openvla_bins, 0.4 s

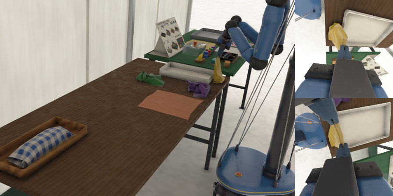R 505 -321 2414, -40 88 24, -85 -46 28, 3. L 478 -289 2334, -19 71 68, -88 -43 20, 2. Base. Camera 1632, 7 -92 -40

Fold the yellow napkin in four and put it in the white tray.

99 150 147 122 128 106 13 99 150 147 117 142 116 0 128 128 128
